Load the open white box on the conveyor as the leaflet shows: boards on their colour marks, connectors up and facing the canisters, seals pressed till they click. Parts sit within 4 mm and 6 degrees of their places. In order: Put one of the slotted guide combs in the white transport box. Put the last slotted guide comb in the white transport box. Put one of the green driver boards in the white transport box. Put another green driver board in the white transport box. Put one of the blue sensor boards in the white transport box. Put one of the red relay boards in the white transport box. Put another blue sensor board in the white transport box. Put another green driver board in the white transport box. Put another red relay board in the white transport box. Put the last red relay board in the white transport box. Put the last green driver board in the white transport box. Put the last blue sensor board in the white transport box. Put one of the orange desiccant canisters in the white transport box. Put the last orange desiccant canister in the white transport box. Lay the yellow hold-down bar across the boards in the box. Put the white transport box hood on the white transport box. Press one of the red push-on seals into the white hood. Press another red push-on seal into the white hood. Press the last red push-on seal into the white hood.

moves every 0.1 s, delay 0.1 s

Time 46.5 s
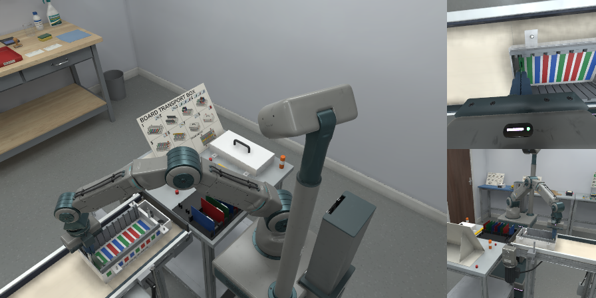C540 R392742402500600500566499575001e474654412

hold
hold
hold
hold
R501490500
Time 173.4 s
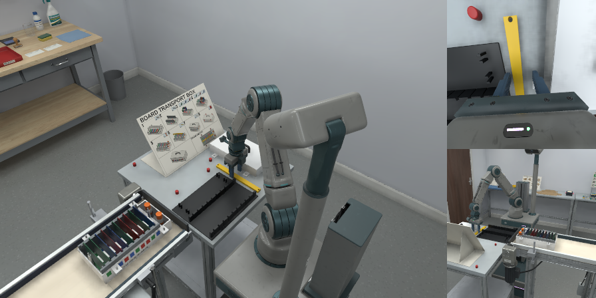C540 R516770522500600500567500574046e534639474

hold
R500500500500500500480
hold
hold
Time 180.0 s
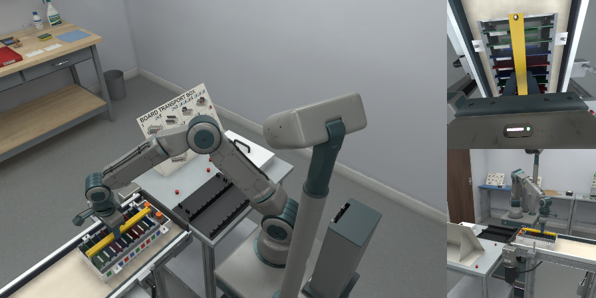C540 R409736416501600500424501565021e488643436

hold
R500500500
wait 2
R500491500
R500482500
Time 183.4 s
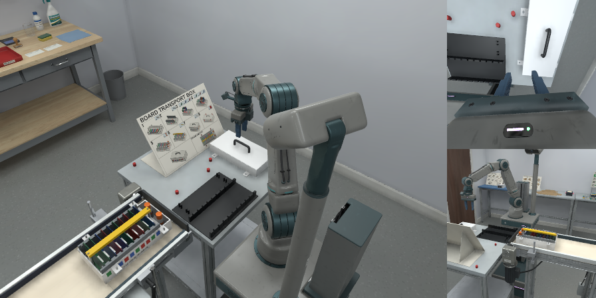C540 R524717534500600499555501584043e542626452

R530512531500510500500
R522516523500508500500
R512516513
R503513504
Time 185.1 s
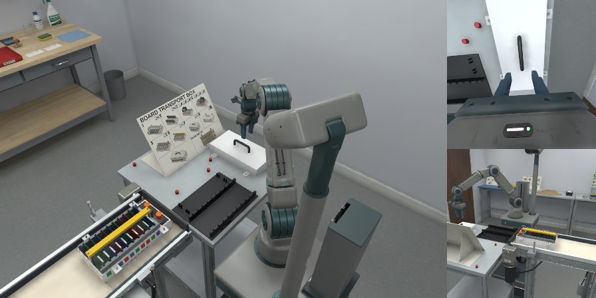C540 R529738553500600499566501575043e542638474

R489531509
R494528505
R498523502
R499518500
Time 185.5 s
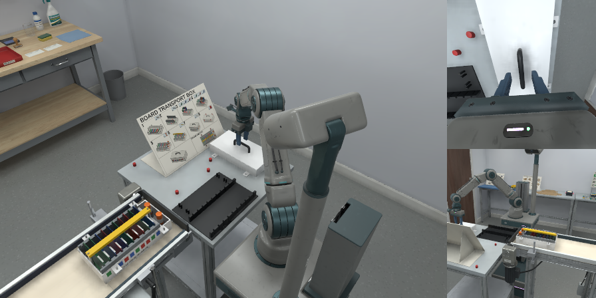C540 R525751557500600499566500575043e539646482

R500515499
R500513500
R500508501
hold
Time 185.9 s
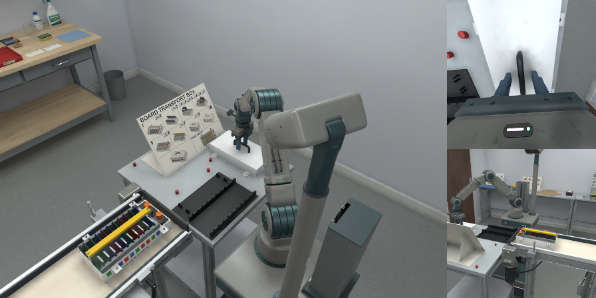C540 R525758557500600500566500575043e538649485

hold
R500500499500500500460
R500500500500500500460
R500499500500500500474
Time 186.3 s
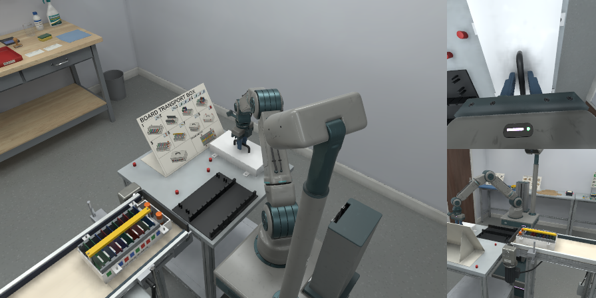C540 R525758556500600500566500575013e538649485

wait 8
R500498500
hold
hold
R500492499
R500484499
R499476498
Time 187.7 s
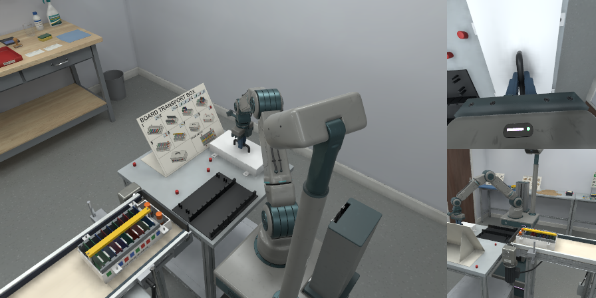C540 R525757556500600499566500575012e538649484

R496468496501499500500
R489459487500495500500
R482453477500492500500
R474457466500489500500
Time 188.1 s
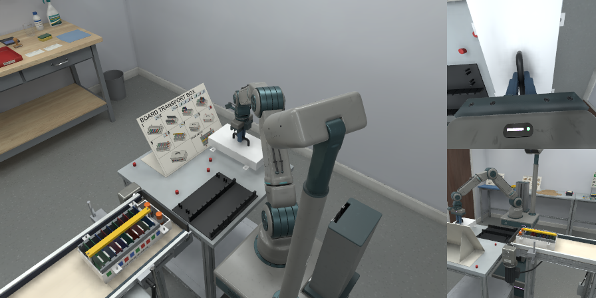C540 R523744554500600500564500577012e538642478

R467466458500486500500
R463475454500485500500
R461482452500484500500
R460487450500484500500
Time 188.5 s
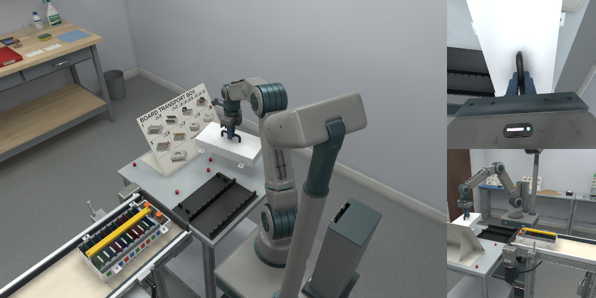C540 R507728535500600500545500589012e536629459

R460488450500484500500
R460489450499483500500
R461489450499483500500
R461489450500484500500
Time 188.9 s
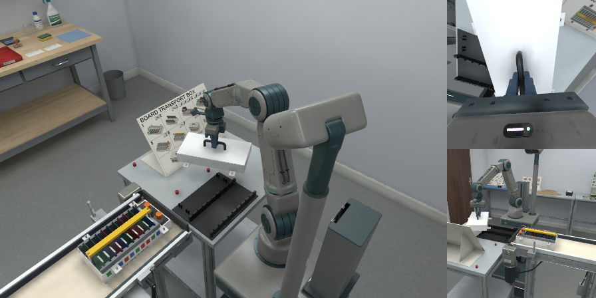C540 R489723513500600500520500598012e534624446

R460488450500484500500
R460488450500483500500
R460489451500483500500
R461489450499484500500
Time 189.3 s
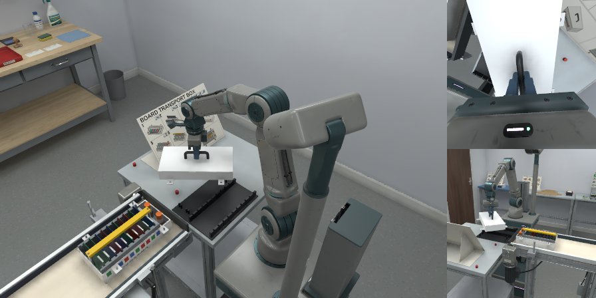C540 R471718491500600501495499600012e531622438

R460489450499484500500
R460489451500484500500
R460489451500483500500
R460488450500483500500
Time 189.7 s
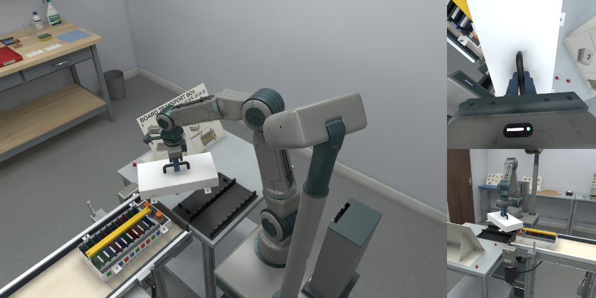C540 R456714472501600500474500597012e528622435

R461489450500484500500
R461489451499484500500
R461489452499484501500
R462491453499484501500e474511504
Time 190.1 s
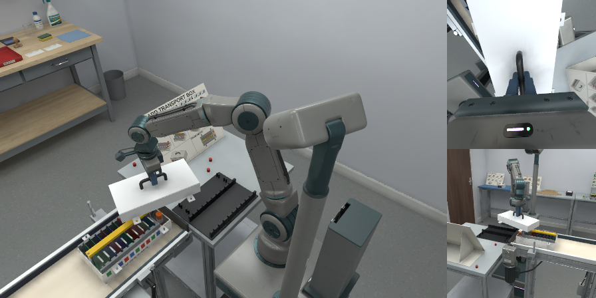C540 R438710451502600501450500587012e520624435

R464493454500485500500
R466497458500486500500
R470501462500487501500
R479507473499491501500
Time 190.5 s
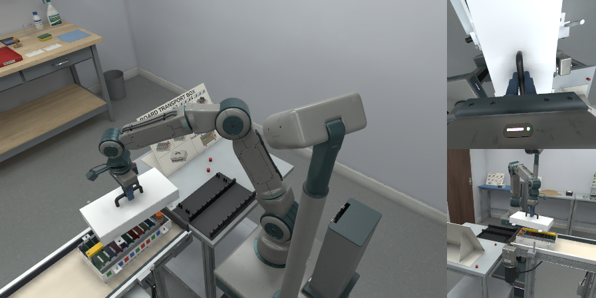C540 R420708429501600501430501571012e504632435

R488512484499495500500
R495514494
R499513499
R501507500
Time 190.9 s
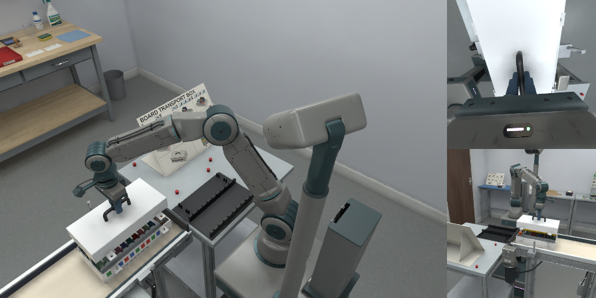C540 R415713423501600500425501566012e499634435

hold
hold
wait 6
R501500500
hold
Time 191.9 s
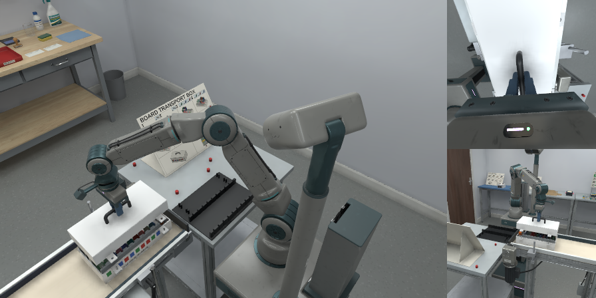C540 R415715423501600500425501566012e499634435

hold
hold
R499504501499500500500
R498510502497500499500
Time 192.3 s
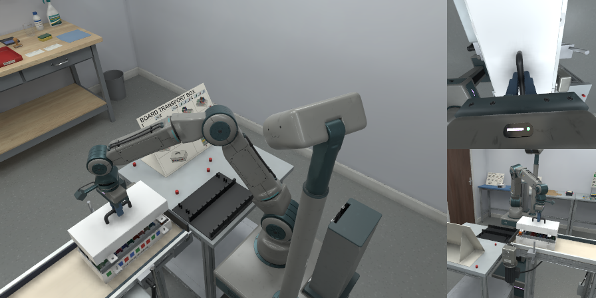C540 R415715423501600500425501566012e499634435

R498515502497500498500
R499516502
R500514500500500499500
R500510500
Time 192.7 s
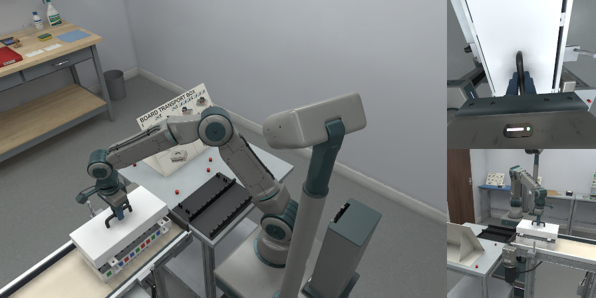C540 R414722424503600497425504566012e496637437

R500506500
R501503500
R502501499
R502499499
